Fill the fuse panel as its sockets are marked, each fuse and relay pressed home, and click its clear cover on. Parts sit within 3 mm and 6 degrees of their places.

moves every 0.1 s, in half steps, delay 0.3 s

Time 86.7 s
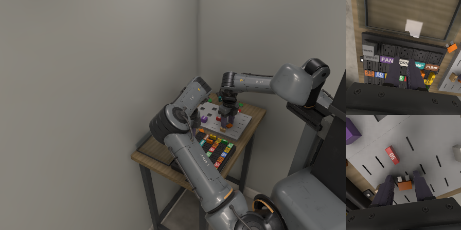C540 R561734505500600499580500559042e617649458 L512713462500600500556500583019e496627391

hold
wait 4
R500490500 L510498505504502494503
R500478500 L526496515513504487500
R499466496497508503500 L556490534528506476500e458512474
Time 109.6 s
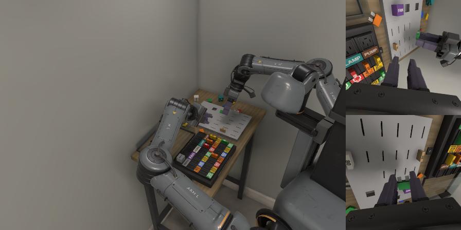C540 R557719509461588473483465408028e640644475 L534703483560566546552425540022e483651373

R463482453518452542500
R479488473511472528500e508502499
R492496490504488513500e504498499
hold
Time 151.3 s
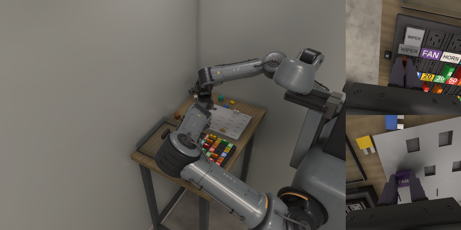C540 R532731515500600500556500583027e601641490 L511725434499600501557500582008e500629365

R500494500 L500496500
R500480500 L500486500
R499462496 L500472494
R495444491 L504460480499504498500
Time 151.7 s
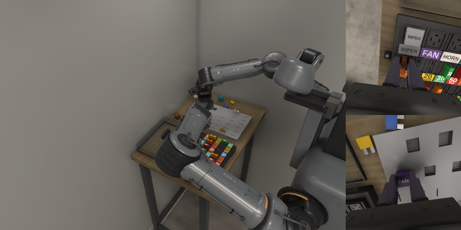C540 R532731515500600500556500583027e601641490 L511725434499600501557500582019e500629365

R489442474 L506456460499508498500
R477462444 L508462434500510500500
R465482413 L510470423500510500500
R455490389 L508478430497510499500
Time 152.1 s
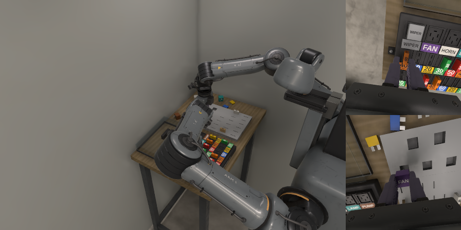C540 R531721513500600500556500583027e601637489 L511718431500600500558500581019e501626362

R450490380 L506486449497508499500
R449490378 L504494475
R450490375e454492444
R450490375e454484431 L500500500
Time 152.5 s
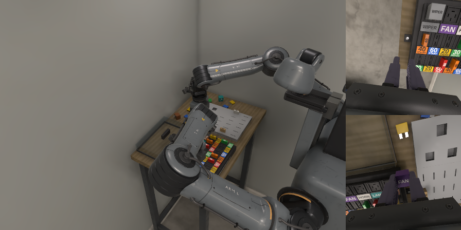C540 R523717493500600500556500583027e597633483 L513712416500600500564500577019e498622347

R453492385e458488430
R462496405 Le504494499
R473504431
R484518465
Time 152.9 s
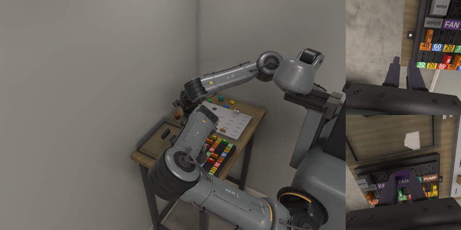C540 R512715465500600500556500583027e587631471 L513712414500600500565500576019e498622344

R494526489
R499524498
R500516500
R500508500
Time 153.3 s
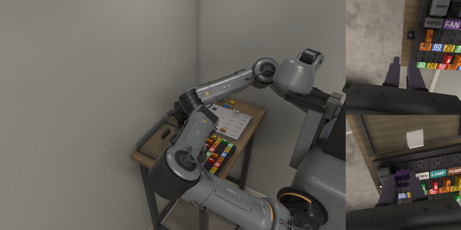C540 R507717453500600500556500583027e581632461 L513712414500600500565500576019e499621344

hold
hold
hold
R500502500
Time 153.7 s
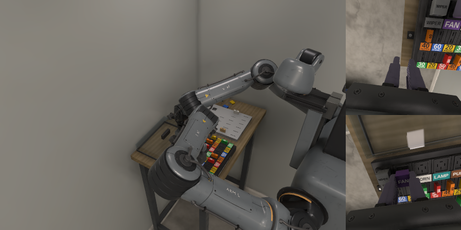C540 R507720453500600500556500583027e580634462 L513712414500600500565500576019e499621344

R498504501
R499506503
R499508503
R500510500
R499514498
R500512500
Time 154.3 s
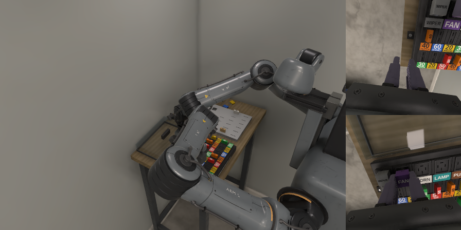C540 R506721453500600500556500583027e580635462 L513712414500600500565500576019e499621344

R500514500
hold
hold
hold
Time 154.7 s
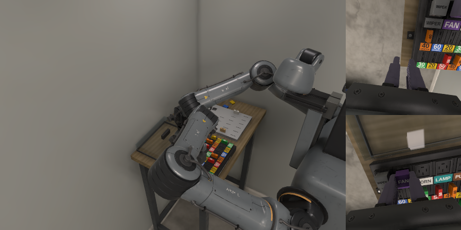C540 R506723453500600500556500583027e579636463 L513712414500600500565500576019e499621344

R500514500
R500522500
R500530500
R500538500
R502540499
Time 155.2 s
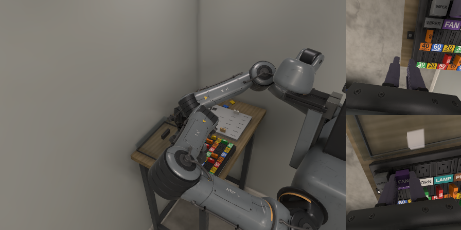C540 R506723453500600500556500583027e579636463 L513712414500600500565500576019e499621344

hold
R500524500
R500514500
R500506500
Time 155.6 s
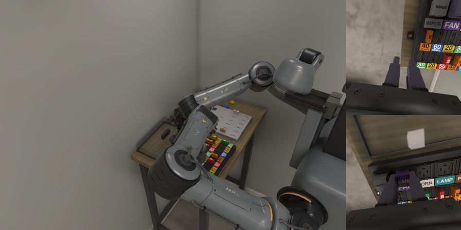C540 R506725453500600500557500582027e579637463 L513712414500600500565500576019e499621344

R500498500
R500496500
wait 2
R500500500
hold
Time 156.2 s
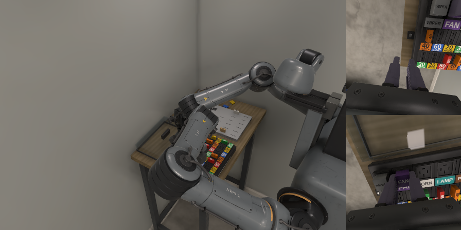C540 R506725453500600500557500582027e579637463 L513712414500600500565500576019e499621344

hold
hold
R500500500500500500510
R500500500500500500509
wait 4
R500496500
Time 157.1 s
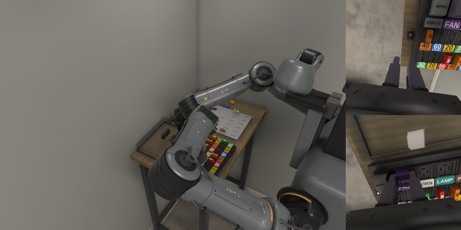C540 R506725453500600500557500583027e579637463 L513712414500600500565500576019e499621344

R500486500
R503474503500504500500
R508466512500514500500
R515470533502534499505
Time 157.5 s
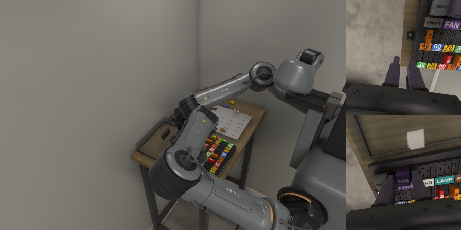C540 R506724453500600500556500583036e579637463 L513712414500600500565500576019e499621344

R528486560502564499500e529488537
R542502581503588501500e541492554
R550508595503602501500e548498562
R552512601503608501500e548504562
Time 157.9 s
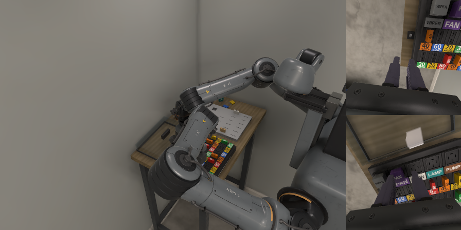C540 R508718457500600501567500574036e582634465 L513712414500600500565500576019e499621344

R551512603503612503500e549504558
R552512601503612503500e550510555
R552510601503612503500e547508546
R552510601503610503500e545510542
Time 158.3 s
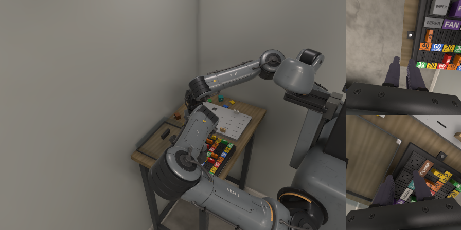C540 R520719479500600503600500499041e592633477 L513712414500600500565500576019e499621344

R551510603502610506500e545516542
R553512603502612506500e542522539
R553510603504612505500e537516530
R550510599504610507500e537516528
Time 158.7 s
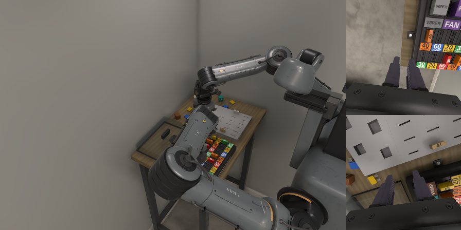C540 R531722502500600505565504424041e602635488 L513712414500600500565500576019e499621344

R550510599503610508500e530526528
R553512603503612508500e527532525
R551510603505610509500e521530520
R552510599503610509500e513524515
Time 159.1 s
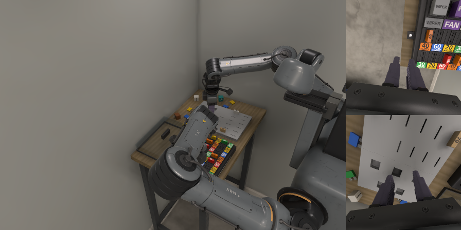C540 R543724524500600507484507401041e611639496 L513712414500600500565500576019e499621344

R549510597503608509500e507522508
R544510589503596509500e496526506
R533508569503574508500
R523504545502550506500
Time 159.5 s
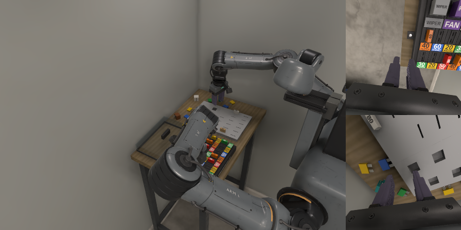C540 R554726544500600509421505439041e616646500 L513712414500600500565500576019e499621344

R509502520503524501500
R503500508502506499500
R500500500500500500500
hold
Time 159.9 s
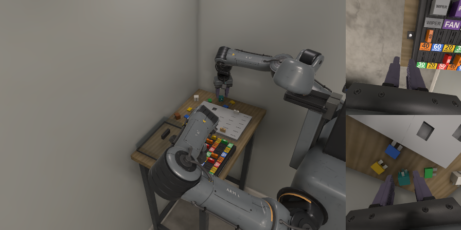C540 R562728559500599510400500493041e614651501 L513712414500600500565500576019e499622344

hold
hold
R498504501
R498510501
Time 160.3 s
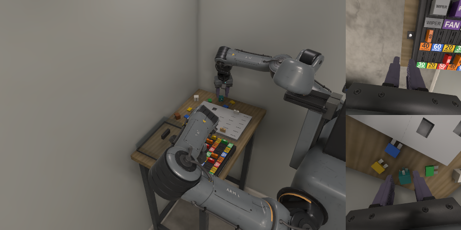C540 R562728560500599511400500496041e614652501 L513712414500600500565500576019e499621344

R499522503
R499532503
R499536503
R499534504
R499524504
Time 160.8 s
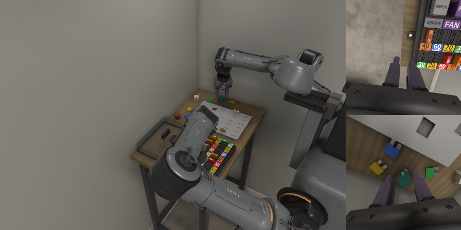C540 R562730561500599511400500496041e613653501 L513712414500600500565500576019e499621344

R499512503
R500504500
hold
hold
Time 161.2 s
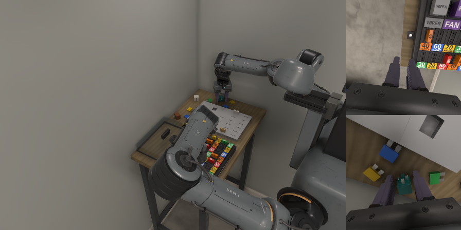C540 R562737561500599510400501496041e612657501 L513712414500600500565500576019e499622344

R500500500500500500482
hold
hold
hold
hold
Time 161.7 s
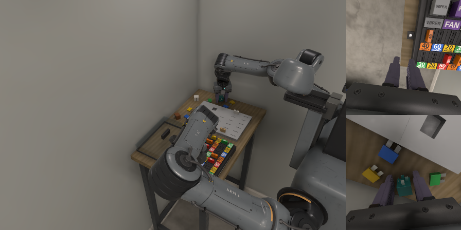C540 R562738561500599511400500496041e613658501 L513712414500600500565500576019e499622344

hold
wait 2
R500490500 L499500511505502496518
R497478499500498500500 L499498528509502491500
R492466490498490501500 L498496564523500480500
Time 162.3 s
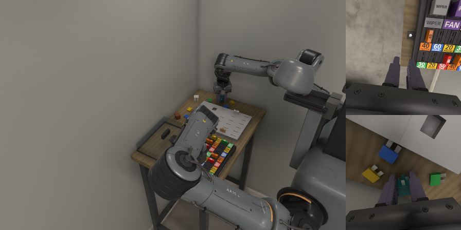C540 R562738561500599511400500496027e612658501 L513712414500600500565500576019e499622344

R485460473494476502500 L498494602538500468500
R468462443489450506500e524460503 L496488628549500458500
R450470411486422509500e526458502 L495484643554500455500
R439474394485406513500e525464500 L492482648558498453500
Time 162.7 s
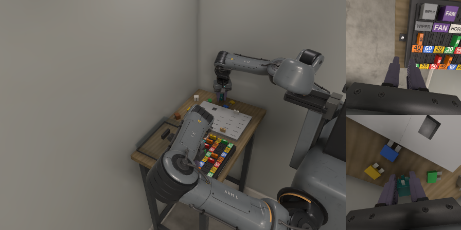C540 R561734560499599510400500492027e613655501 L513711421508599509565488575027e496625343

R434474385485398520500 L492480646558498451500
R433472381489396525500 L490480630553500455500
R433472381491396530500 L492482610545500464500
R435472380495396535500e513484500 L494486571530498477500
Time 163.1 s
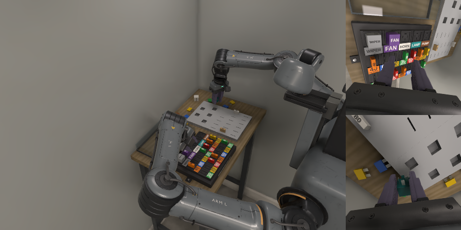C540 R551726543490600499418491443027e618647501 L513708451539581544553441561037e488642344

R432472379499398540500e508484497 L497492537516498486500
R432472379502402546500
R434472383505406547500
R441472397507416546500
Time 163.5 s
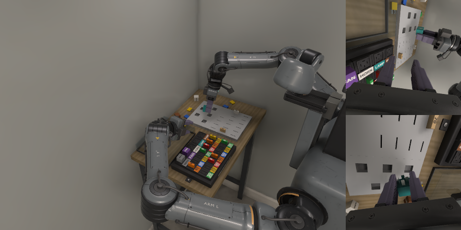C540 R536720517478595480487477404027e621643501 L511705474557551565533414538037e486660352

R450478413506432542500
R467486446503458528500 L501500502
R485494475503480514500
R493498492
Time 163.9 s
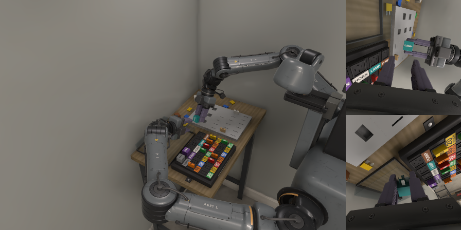C540 R524715494468588465553486416027e621641501 L511704476558547566531412536037e486662352

R497500499
R500500500
hold
hold
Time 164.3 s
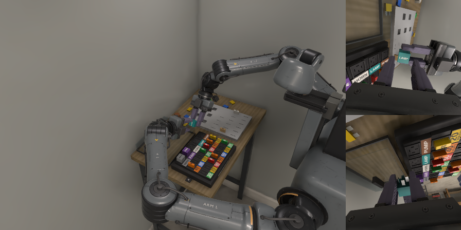C540 R518712484463583458575500434027e620642501 L511704476558547567531412536037e486662352

L504504505
L510508511
L517514520
L523518524
L520516521
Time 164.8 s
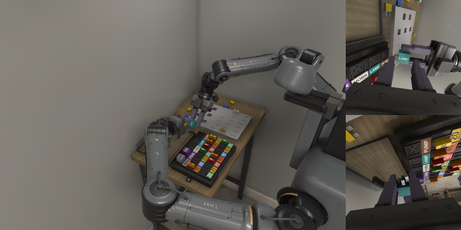C540 R518712484463583458575500434027e620642501 L511705477558547567531412536037e486662353

L511510515
hold
L501500502
L500500500502500499463
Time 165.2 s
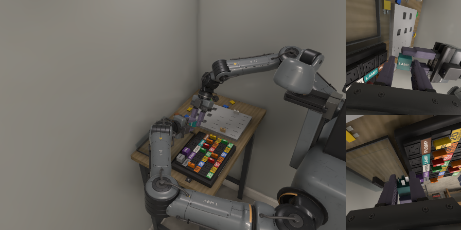C540 R518712484463583458575500434027e620642501 L516708481558547566531412536037e487664357

hold
hold
hold
hold
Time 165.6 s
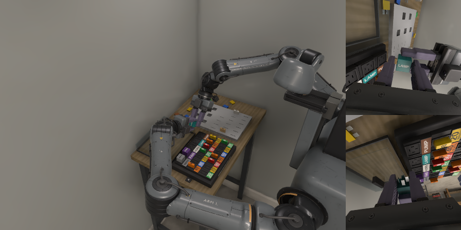C540 R518712484463583458575500434027e620642501 L516709482558547567530412535037e487664358

hold
hold
hold
R500500500500500500511
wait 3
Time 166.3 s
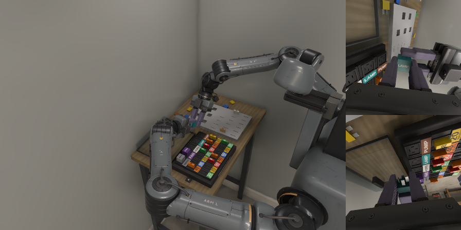C540 R518712484463583458575500434027e620642501 L516708482558546567530411535027e487665358

hold
hold
R503494503e504492499 L497496497
R506488506e508490499 L492492490
R511480515503494501500e512484498 L488490483497500503500
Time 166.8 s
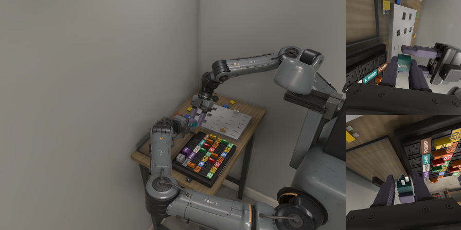C540 R518712484463583458575500434038e620642501 L516709482558547567530411535027e487665358

R521476527508486504500e516476497 L484488476490500508500
R536486545518468511504e519470494 L491496478474498517500
R549506564533444516500e518466490 L505512484458496531500e529408543
R559520575542426518500e512474492 L517520488446496539500
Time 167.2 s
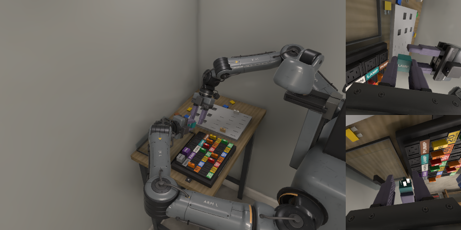C540 R520709486464583458577502437038e621640500 L514707479557549566532413537027e487663356

R560524579544418517500 L518522490440494543500
R560528579541416516500 L517522488441494545500
R559526577539414515500 L516518486444494546500
R561526577536412513500 L515516487447494543500
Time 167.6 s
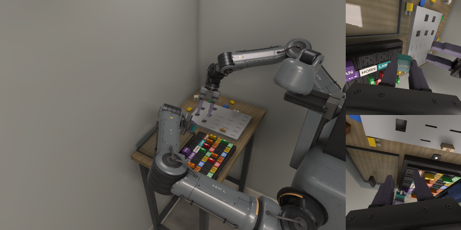C540 R531711501471589465595523480042e625634499 L515709476540579546548439563027e493646364

R562526579535410510500 L511518490459494535500e606488596
R560526579534410506500 L511522494470496525500e577510567
R559528575528410503500 L506526494482498515500
R559528577527408499500 L501526497
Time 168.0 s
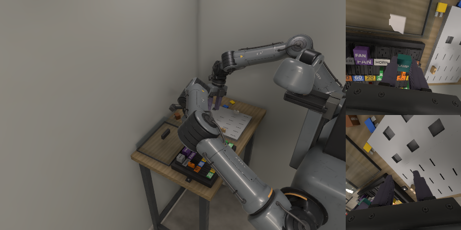C540 R545717518481595476582529549042e625628496 L518713473510599511557486581027e515631387

R559526577525408498500 L500524500
R559526575522406495500 L500514500
R559526575521408493500
R553522571516416491500
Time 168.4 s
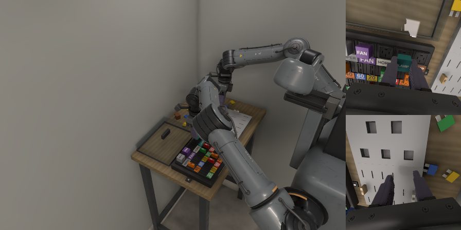C540 R558723535492599488529514595042e624631497 L519719472500600500556500583027e526633397

R545518561511428490500
R527512537508454493500 L500500500
R514506516503478497500
hold
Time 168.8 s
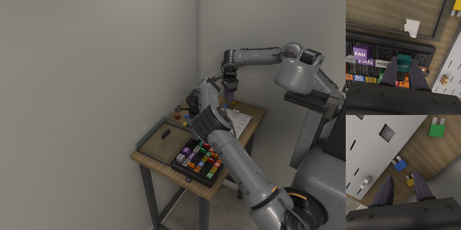C540 R570728551502600499466502594042e623638500 L519720472500600500557500582027e526634397

hold
hold
hold
R500504500 L500502500
R500510500e504516507 L500504500
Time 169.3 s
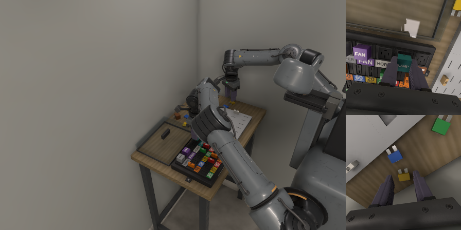C540 R573729555504600502451500587042e622640501 L519720472500600500557500582027e526634397

R500522500e506526511 L500506500
R500532500e501528510 L502508499
R500534500e506532511 L502512499
R503534501e506532511 L500514500
R503524501e504522507 L498514501
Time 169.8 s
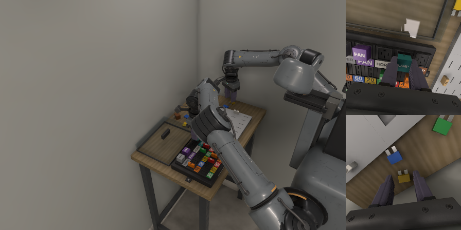C540 R573731555504600502451500587042e623643502 L519721472500600500557499582027e525635397

R500514500e501514504 L500514500
R500506500
hold
hold
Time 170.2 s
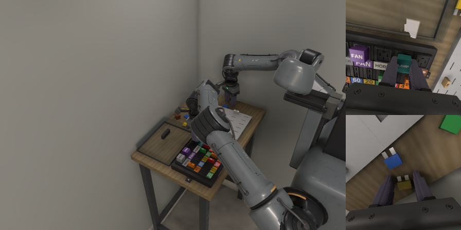C540 R574738555504600502451500587042e624649504 L520723472501600500556499583027e525636397

hold
R500500500500498500482 L500514500
L500520500
L500530500
R502500499 L500538500
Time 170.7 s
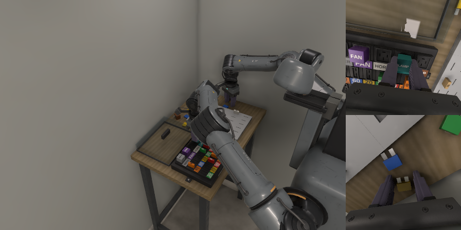C540 R573739555504600502451500587042e624650504 L520723472501600500556500583027e525636398

L500538500
hold
L500522500
L500514500
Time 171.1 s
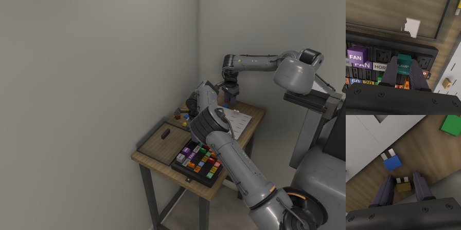C540 R573739555504600502450500587042e623650504 L520724472501600500556499583027e525637398

L500504500
L500498500
L500496500
hold
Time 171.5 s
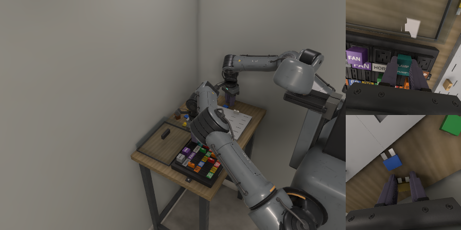C540 R573739555504600502451500587028e624650504 L520725472501600500556500583027e525637398

hold
L500500500
hold
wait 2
L500500500500500500510
